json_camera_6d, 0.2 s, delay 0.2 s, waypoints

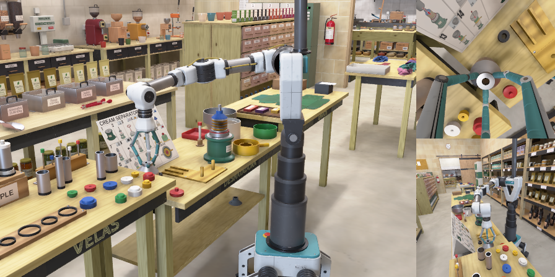R -256 104 1921, 0 96 29, 97 7 -25, 38, tips 0 -25 199, 22 13 199, -22 13 199. Base. Camera 773, 0 -96 -29
{"arm": {"position": [-0.256, 0.104, 1.921], "rotation": [0.256, -0.280, 0.925, 0.967, 0.071, -0.246], "gripper": 0.038, "thumb": [0.000, -0.025, 0.199], "index": [0.022, 0.013, 0.199], "middle": [-0.022, 0.013, 0.199]}, "base": [0.000, 0.000, 0.000]}

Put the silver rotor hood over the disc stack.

{"arm": {"position": [-0.256, 0.101, 1.920], "rotation": [0.259, -0.279, 0.925, 0.966, 0.073, -0.249], "gripper": 0.024, "thumb": [0.000, -0.007, 0.194], "index": [-0.001, -0.001, 0.191], "middle": [0.001, -0.001, 0.191]}, "base": [0.000, -0.001, 0.000]}
